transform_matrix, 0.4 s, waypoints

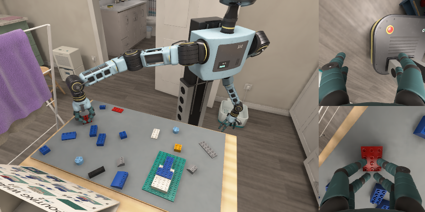R -58 -753 854, 0 0 -100, -4 100 0, 20, tips 18 -18 131, 19 18 131, -19 11 129, -19 -11 129. L 58 268 469, 0 -17 -98, 0 -98 17, 112, tips 19 66 131, 19 -66 131, -19 -66 131, -19 66 131. Base. Camera 722 -704 1499, -70 35 -62, 43 90 3
right matrix: -0.999 -0.042 -0.002 -0.058 -0.042 0.999 -0.002 -0.753 0.002 -0.002 -1.000 0.854; gripper: 0.020; thumb: 0.018 -0.018 0.131; index: 0.019 0.018 0.131; middle: -0.019 0.011 0.129; ring: -0.019 -0.011 0.129
left matrix: 1.000 0.002 -0.001 0.058 0.002 -0.985 -0.175 0.268 -0.001 0.175 -0.985 0.469; gripper: 0.112; thumb: 0.019 0.066 0.131; index: 0.019 -0.066 0.131; middle: -0.019 -0.066 0.131; ring: -0.019 0.066 0.131
base: 0.000 0.000 0.000

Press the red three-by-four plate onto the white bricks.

right matrix: -0.999 -0.042 -0.001 -0.058 -0.042 0.999 -0.002 -0.753 0.001 -0.002 -1.000 0.857; gripper: 0.005; thumb: 0.018 -0.011 0.128; index: 0.019 0.009 0.128; middle: -0.019 0.009 0.128; ring: -0.019 -0.008 0.128
left matrix: 1.000 0.002 -0.001 0.058 0.002 -0.985 -0.175 0.268 -0.002 0.175 -0.985 0.469
